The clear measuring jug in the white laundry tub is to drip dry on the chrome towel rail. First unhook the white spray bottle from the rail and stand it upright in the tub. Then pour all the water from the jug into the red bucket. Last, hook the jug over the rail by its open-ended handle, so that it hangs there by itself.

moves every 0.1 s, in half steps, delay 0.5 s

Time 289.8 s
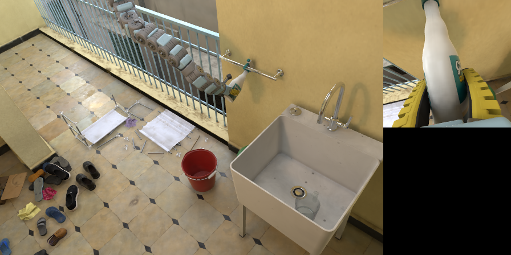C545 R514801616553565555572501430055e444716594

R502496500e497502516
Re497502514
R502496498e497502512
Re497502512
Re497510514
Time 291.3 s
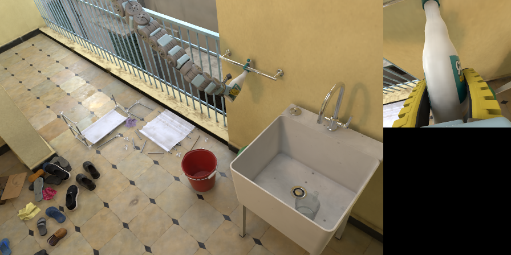C545 R514801616553566554571500430055e442719601

R497438492482498521500
R497438494480498522500e534406529
R502434496480498522500
R504438502480500520500e546416548
R511438509480498520500e544426554
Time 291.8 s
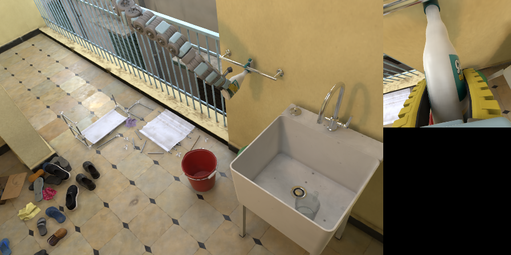C545 R511789613542581542571500429055e449691598

R513438511482498521500e542436552
R517440511482500519500e540448549
R517448511483500517500e534458547
R519454516485500515500e535468543
R521460514485500513500e527480536
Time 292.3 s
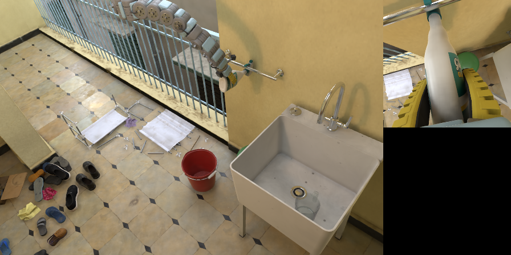C545 R510773612524594524571500429055e460668609

R519466516487500513500e524490530
R519470518489500511500e520496526
R521474516489500511500e520504524
R521480516487500511500e522510528
R524484520489500509500e520522526
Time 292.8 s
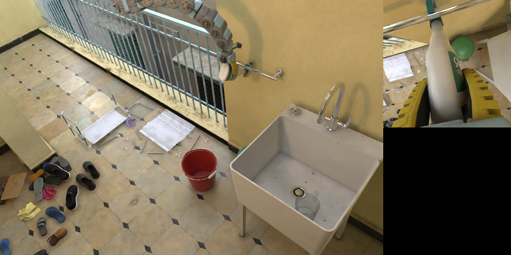C545 R513760615507599508571500430055e468657622

R522488520489500509500e520524528
R523490518490500505500
R521496518492500505500
R517500513493500507500
R511504509494500505500
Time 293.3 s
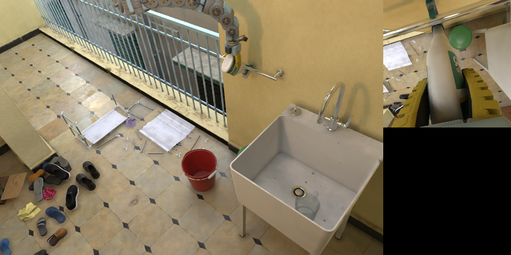C545 R518754620494600495571501430055e474660629

R500508496494500503500
R487512487
R478514478
R471518467
R469516465
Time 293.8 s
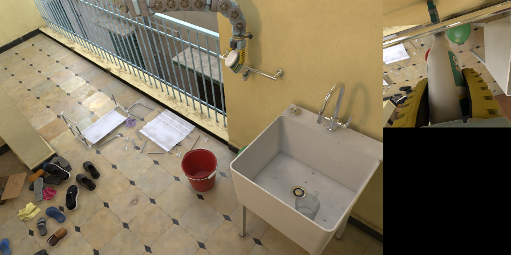C545 R523754625486598488571501430055e481665637

R471512467
R482506478
R495498492
hold
hold
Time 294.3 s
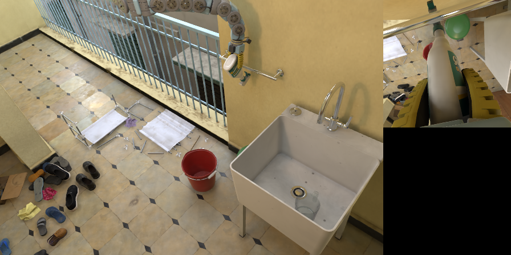C545 R517760619485598485571500430055e478665633

hold
hold
R504494500
hold
hold
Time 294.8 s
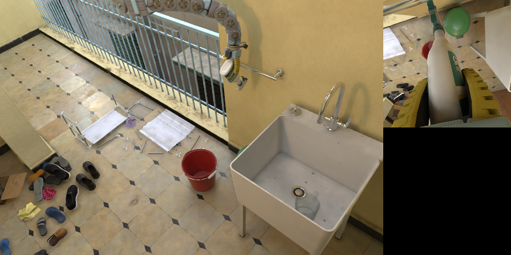C545 R513762615485598486571500430055e477665631

hold
R495498494506500495500
R485502489511500489500e467494467
R471504482515500485500
R465508483522500482500
R462508477524500478500e431496438
R462506477524500478500e429496442
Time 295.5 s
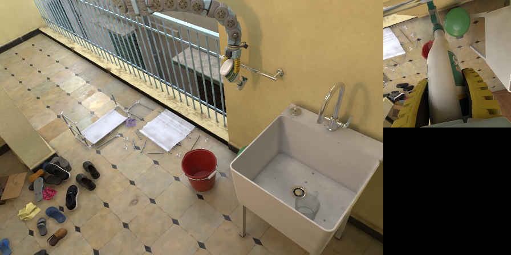C545 R513763615487598487571500430055e476665630

R460508477524500478500e438496447
R460510479526500476500e450492452
R462506475524500476500e460494453
R460506471524500478500e452504444
R460508475524500478500e441520437
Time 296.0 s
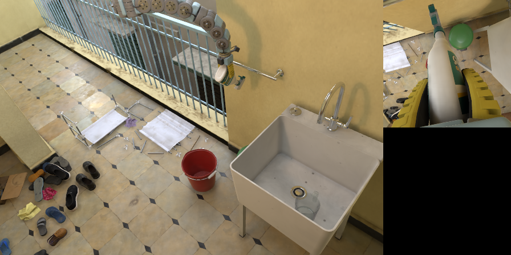C545 R504766610505600505572500430055e459663616

R460508477524500478500e423534431
R462508477524500476500e410546428
R462506475524502474500e405552430
R460506477522502478500e411554438
R466506479520500480500e422552447
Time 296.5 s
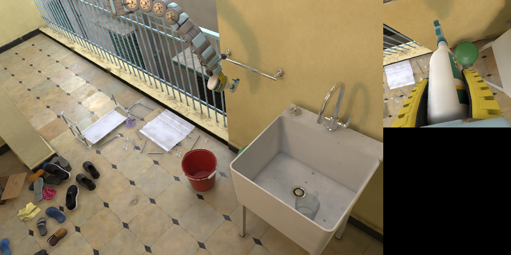C545 R492770604526592528572501430055e445665602

R475504482515500483500
R481500486511500489500
R491498493507500493500
R496498498
hold
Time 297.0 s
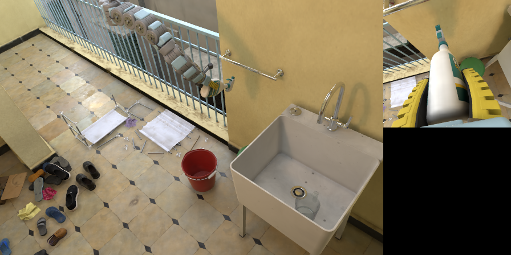C545 R482774598544577546572501430055e422679584

hold
hold
B504500500
R500496498502500498500 B511500500
R502494496 B520500500
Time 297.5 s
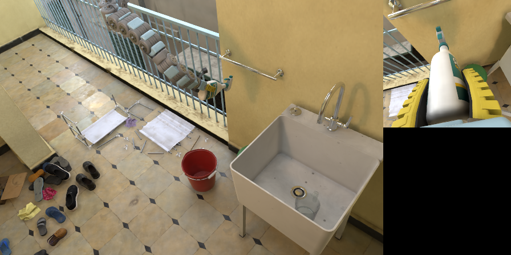C545 R480775597548572550572500430054e416683581

B528499500
B536499499
B543500499
B550500500
B555500500
B560500499
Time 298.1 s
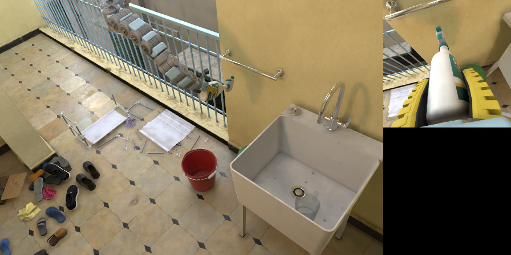C545 R484775592549572550572500430054e422684575

B563500499
B566500499
B567500499
B568500500
B567500500
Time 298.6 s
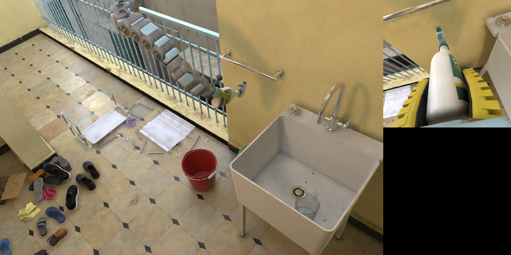C545 R503775573549572550572500430054e442684555

B566500499
B563500499
B559500499
B554500500
B550500500
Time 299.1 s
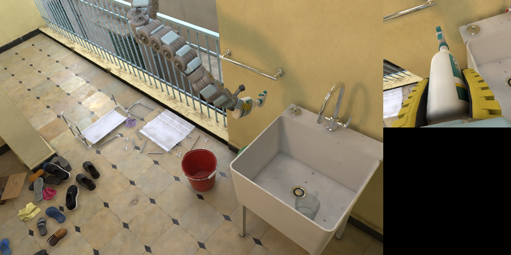C545 R530775547549572550571500430054e469684529

B543500499
B536500499
B528500500
B520500500
B511500500
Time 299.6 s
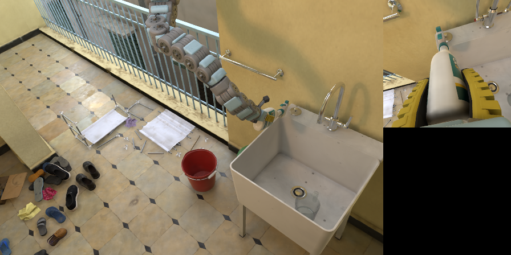C545 R554775523549572550571500430054e492684506

hold
hold
hold
hold
hold
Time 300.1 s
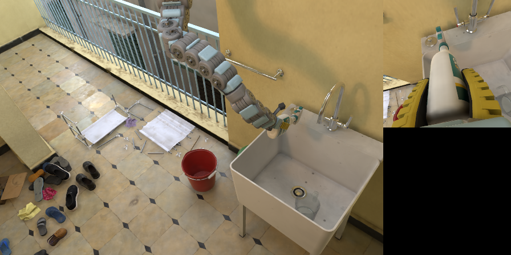C545 R565774511549572550571500430054e502684496

R515500511
R530506525
R545510538
R551512544502498498500
R556516551
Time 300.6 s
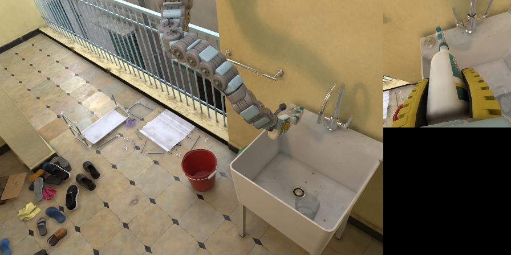C545 R565775511549572550571500430054e502684496

R556520549
R545532536498500500500
R532546523496500502500
R515556511496500504500e531536515
R506556502494500503500e525534510
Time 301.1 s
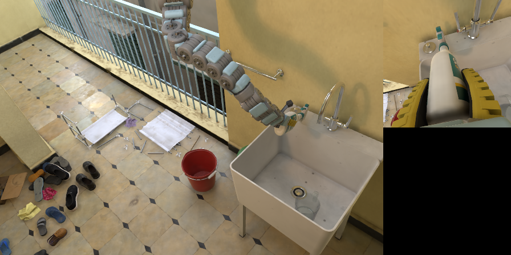C545 R577779522549571551572501430054e511689502

R500548496494502505500e519524510
R500536500494500505500e513520511
R500520502e507508509
R500504502498500502500e504496504
Re500494500
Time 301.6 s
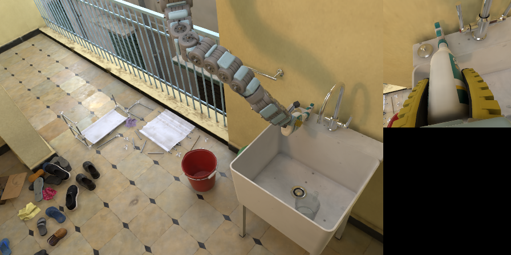C545 R585793528547574549572500431055e521700507

hold
hold
hold
R500500498
R500508498e500506500
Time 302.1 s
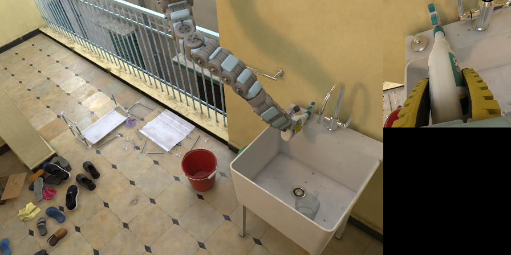C545 R585798528545576546572500430054e522704509

R500516500e502512500
R500522500498500502500e500520500
R500528498e500526500
R500536500e500534500
R502542500e502542500
R502548500e502548502
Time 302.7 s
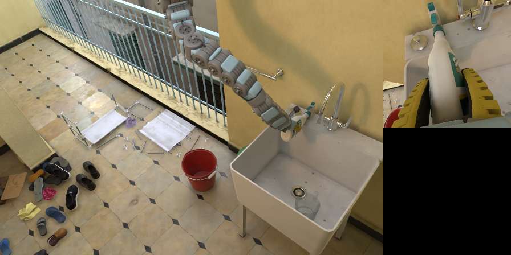C545 R585800528545576547572500430054e522706509

R502550500e500550502
R502546498e500544500
R500542496e500540498
R502538496e500536498
R502538500e502538500
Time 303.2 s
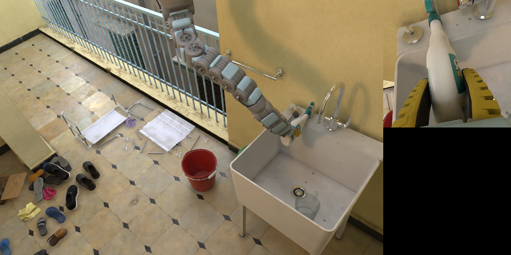C545 R585811528545577546572500430054e522718509

R504536502e502536500
R502536500e500536500
R502536500e500536498
R500538498e500536498
R502540498e500540498
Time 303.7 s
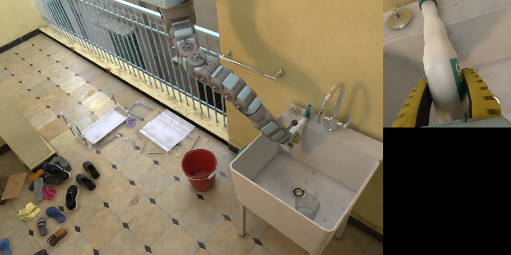C545 R584825528545577546572500430054e522731509

R502542500e502542500
R502538500e502538500
R502534500e500534500
R502536498e502536500
R498536498e502532498
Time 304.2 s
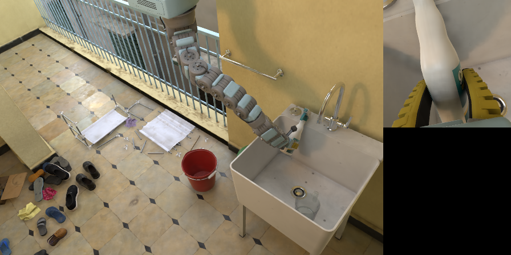C545 R584836528545577546572500430054e522743509

R500536498e500532498
R500538498e500536498
R500540498e500538498
R500540498e500540498
R502538500e500538498
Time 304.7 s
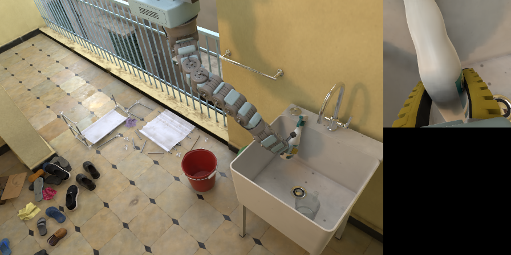C545 R585848528545576546572500431054e522754509

R502536500e500536500
R502534498e500534500
R502532498e500530500
R502534500e502534498
R502538500e502538500
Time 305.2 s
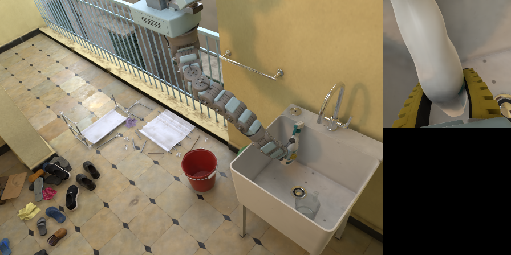C545 R584859528545577546572500430054e522766509

R502534500e502534500
R502530498e502528498
R502528498e502526498
R502524500e500524498
R500522500e500520498
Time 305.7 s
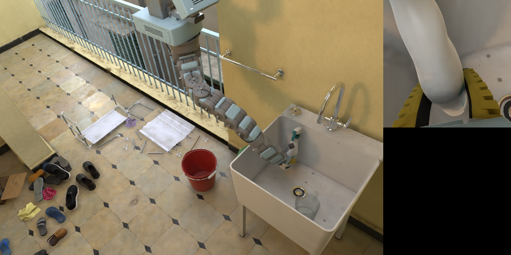C545 R584870528545577546572500430054e522777509

R500522504e502520502
Re502512504
R502502504
hold
hold
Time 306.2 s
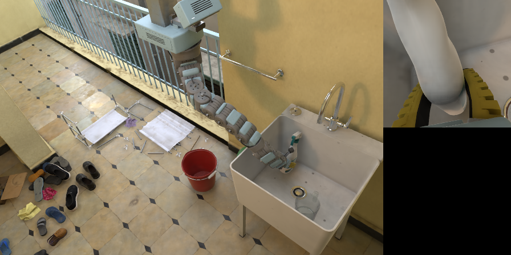C545 R585878527545577546572500430054e522784508

R500504500500500500523
hold
hold
hold
hold
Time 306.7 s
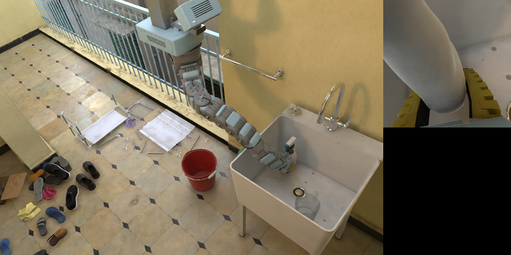C545 R585880528545577546572500430054e522785509

hold
hold
hold
R498500502
hold
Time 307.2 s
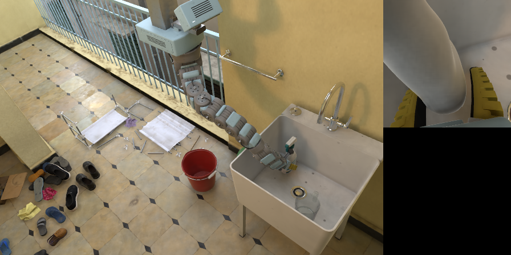C545 R585881528545577546572500430077e522786509

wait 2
R489486487
R478470476
R469460463
R467454461e481450468
R471454443493500507500e498434472
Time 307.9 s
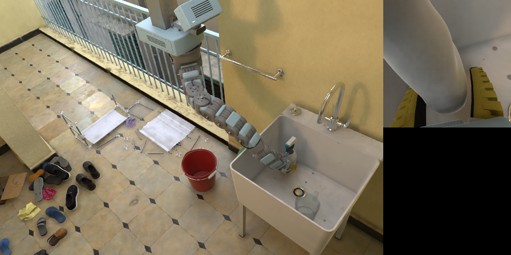C545 R585880528545577546572500430077e522786509

R476460426487500515500
R481462418480498518500
R487460409476500520500e533430485
R500458404472502518500e525440492
R508458408469502513500e516452501
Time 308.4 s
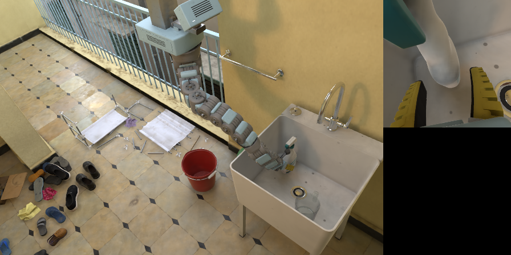C545 R577870517544579543571499430077e517773502

R513458411465504511500e521454508
R519456409465504507500e526454506
R519458411465504505500e524464506
R515460415465506507500e519472510
R515462421467506507500e525478508
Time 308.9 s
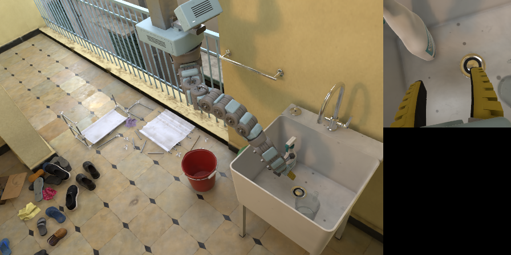C545 R574859493531592523571494429077e522756499

R516464427469504506500e526482506
R515470441476502504500e518484505
R509478459482502503500e520486506
R506490480e512488505
hold
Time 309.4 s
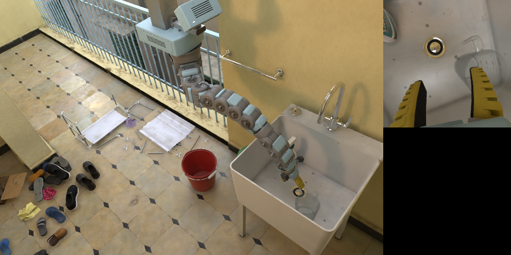C545 R579847469525596491568476431077e528747500

hold
hold
hold
R500510500e500510500
R500526500e500526500
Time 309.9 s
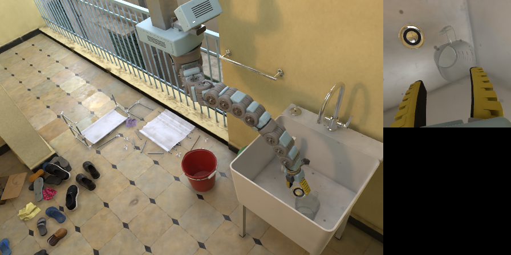C545 R581843459523595479568469434077e531745501

R500540500e500538500
R500540500e500540500
R500532500e500532502
R500518500
hold
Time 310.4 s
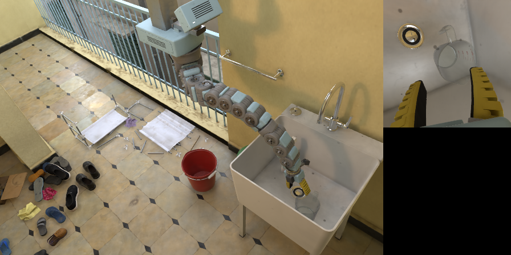C545 R581846459523595478568469434077e532748501

R500500498
hold
hold
R500518500500500500468
R500536498500498500500
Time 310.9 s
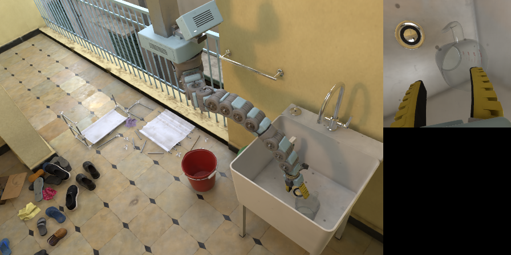C545 R581852459523595478568468434077e532754501

R502546500
R502550500498498498500
R502552502
R502548500
R504544500
